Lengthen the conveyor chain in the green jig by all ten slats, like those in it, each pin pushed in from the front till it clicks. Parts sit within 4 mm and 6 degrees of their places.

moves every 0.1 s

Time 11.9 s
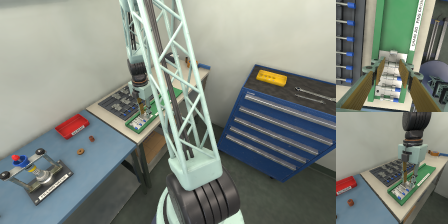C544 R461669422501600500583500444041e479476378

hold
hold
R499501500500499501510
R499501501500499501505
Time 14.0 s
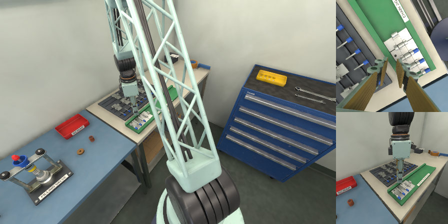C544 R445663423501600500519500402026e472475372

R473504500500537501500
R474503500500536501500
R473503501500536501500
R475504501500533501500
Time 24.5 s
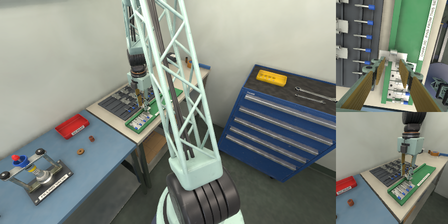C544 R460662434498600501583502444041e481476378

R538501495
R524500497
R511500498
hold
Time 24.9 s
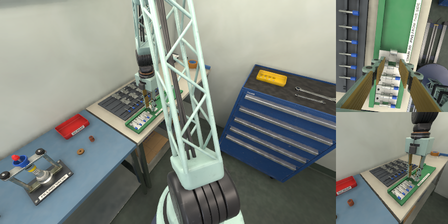C544 R469662433499600500583501444041e488474378

hold
hold
R500508500
R500514500
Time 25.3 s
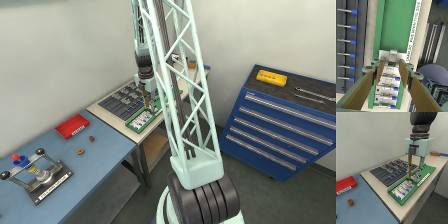C544 R469664433500600500583500444041e487475379

R499514501
R497508500
R495506497
R494505494
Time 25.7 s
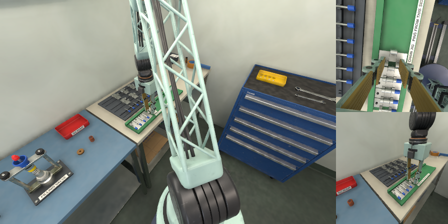C544 R468668432500600500582500443041e485478382

R494503493
R495501494
R496501497
hold
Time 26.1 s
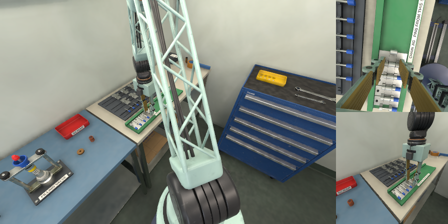C544 R466669430501600500582500443041e484478381

hold
R499501501500500501510
R499501501500500500505
hold
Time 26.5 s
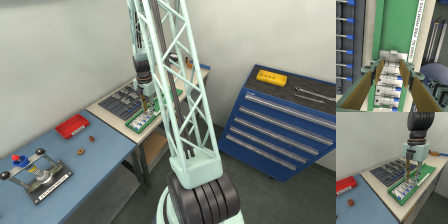C544 R466669430501600500582500443047e484478381

hold
R501500500500500501504
hold
hold
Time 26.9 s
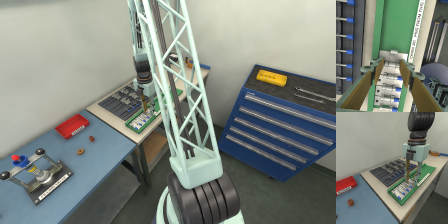C544 R466669430500600500582500443050e484478382

hold
R500494500
R499486500
R495482500500507500475
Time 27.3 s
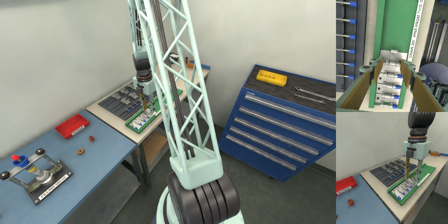C544 R466665430500600500582500442051e485476380

R487485500500520500500
R479492502500530500500
R475499502500535500500
R474504502500536500500
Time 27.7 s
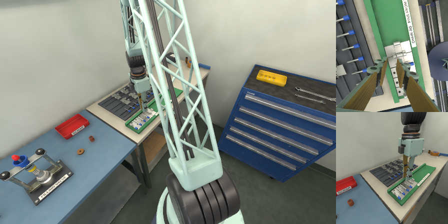C544 R457663430500600500548500412026e481475376

R473504502500537500500
R473503502500537501500
R474504501500537501500
R475504501500537501500
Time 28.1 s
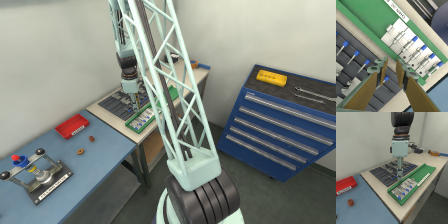C544 R445664431501600500494500400026e473478377

R474504501500537501500
R475503502501535501500
R478503502501528501500
R483503501500519501500
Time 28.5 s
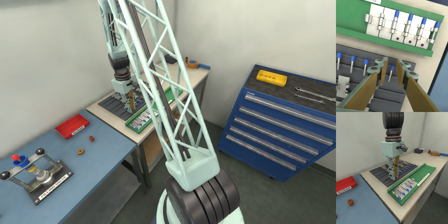C544 R436666432501600500449501414026e466481377

R491502501500509501500
R497500500500503501500
hold
hold
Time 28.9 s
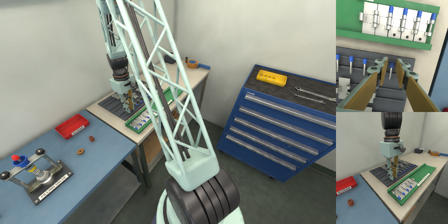C544 R434666432501600500445500417026e465482377

R500508500
R500515500
R500515500
R500508500500500501474
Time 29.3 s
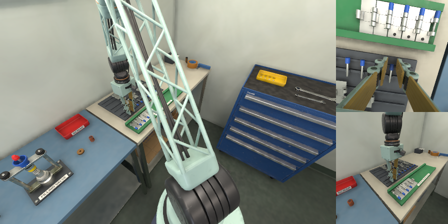C544 R434671432500600500445500416026e464484380

R500503500
hold
hold
hold
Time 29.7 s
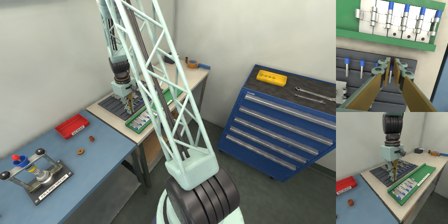C544 R434671432499600500445500416010e464485380

hold
R500500500
R500491500
R503482499
R515480495
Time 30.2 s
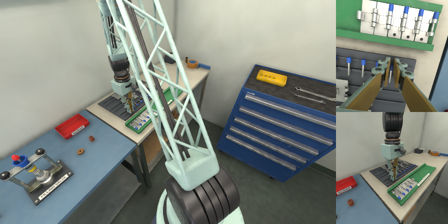C544 R434667432500600500445500416010e465482378

R529486491
R543493487
R553497484
R557500482
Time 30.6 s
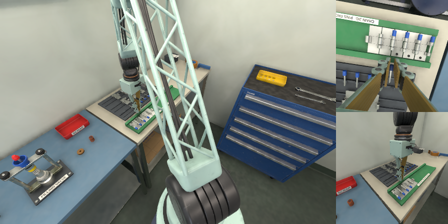C544 R451663427498600501445500416010e477475375

R557500482499501498500
R556500482
R553501483
R544504486
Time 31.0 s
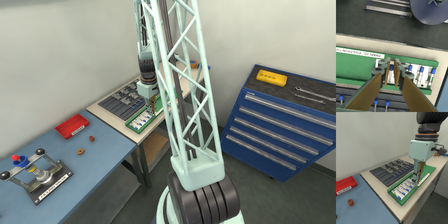C544 R475663419498600501445499417010e491470374

R532509490
R517514495
R506516499
R500512500
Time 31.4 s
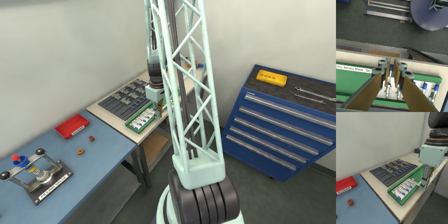C544 R485669416499600500444499417010e495473378

hold
R499499500501501500500
hold
R500500500500500500500
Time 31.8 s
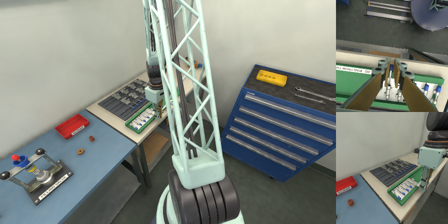C544 R484669416500600500444500417010e494473379

hold
R497500501
R494500503
R492500505
R492500506
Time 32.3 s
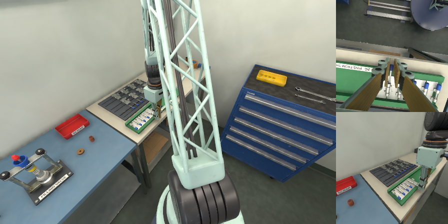C544 R482669418500600500444500417010e493474379

R492500506
R492501506
R495500504
hold
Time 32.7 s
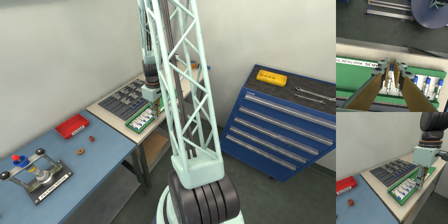C544 R479670420500600500444500417010e491475380

R500499500501501501500
hold
hold
hold
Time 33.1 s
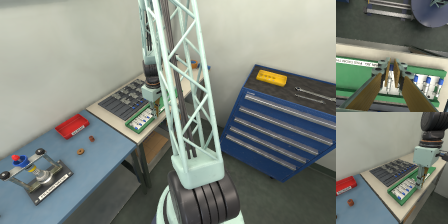C544 R479670420500600501443500418010e491474380

R494500504
R488500508
R485500510500498500500
R487500510
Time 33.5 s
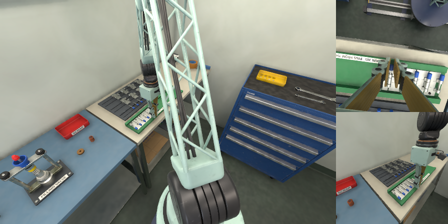C544 R476670422500600500444500417010e489476380

R491500508
R496500504501499501500
R498500502
hold
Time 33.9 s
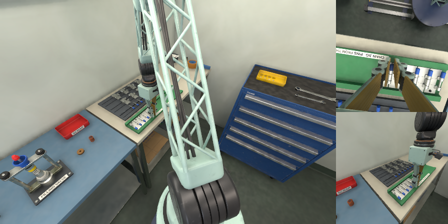C544 R474670424500600500445500417010e488476381

hold
R499500501
R500500501501500501513
R500500501500500500500
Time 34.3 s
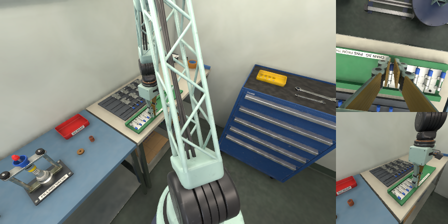C544 R474670424500600500445500417012e488476380

hold
hold
R500498499
R499489500
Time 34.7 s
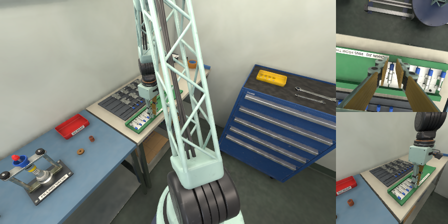C544 R474669424500600500445500417024e488476380

R496480503500504500531
R486481510500516500500
R474489519500528500500
R462497529500534500500
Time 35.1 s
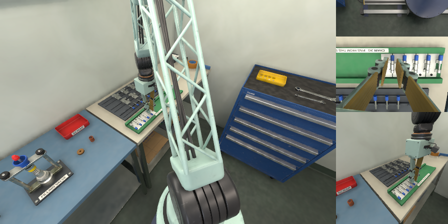C544 R468662428500600500428500431024e486473376

R456500534500535500500
R452503537500535501500
R452502537501535501500
R452501537501536501500
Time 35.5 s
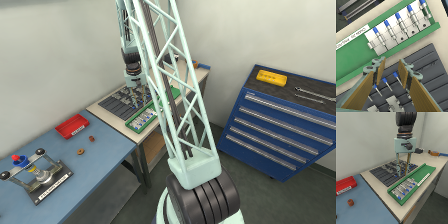C544 R448662443501600499403501477046e475481382

R450502538501536501500
R452503537502536502500
R455502535503536502500
R462502529503534502500
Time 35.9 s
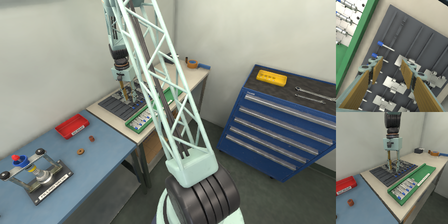C544 R428663459502600499405502531055e464492388

R473502521502526502500
R485501513502517502500
R494500505502508502500
hold
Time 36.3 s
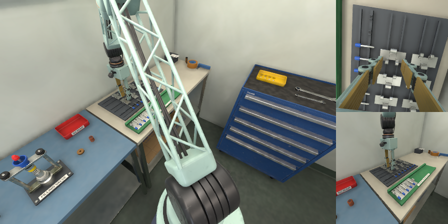C544 R420664465501600499418501557055e460497391

hold
hold
R501509500
R501516500500500500494
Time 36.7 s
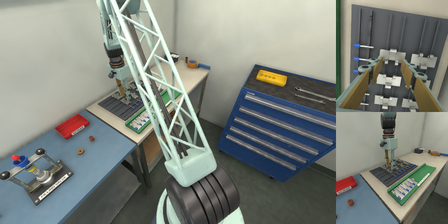C544 R420664465500600500418500557055e460497391

R501515500
R500506500500500500460
R500501500500499500460
R500501500500499500460
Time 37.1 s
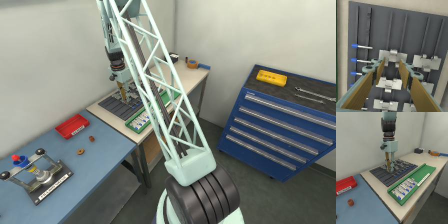C544 R420668465500600500417500556041e459499392

R500501500500500500490
R500500499500500500490
R500491499500500500490
R502482499500498500500
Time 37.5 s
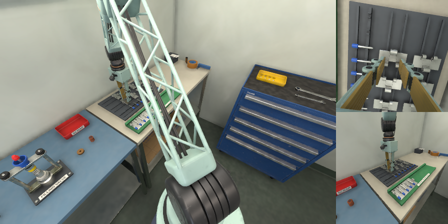C544 R420667464500600500417500556041e460498391

R508479497500486500500
R515484494500473500500
R520492491499465500500
R522497490499463500500
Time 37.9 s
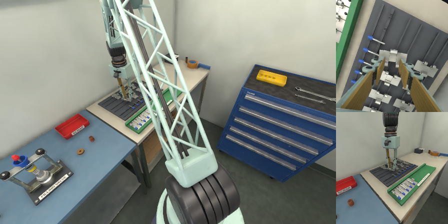C544 R426660462499600501403499524041e464492388

R523501490499462499500
R523501490500462499500
R523500491500462499500
R523500490499462499500
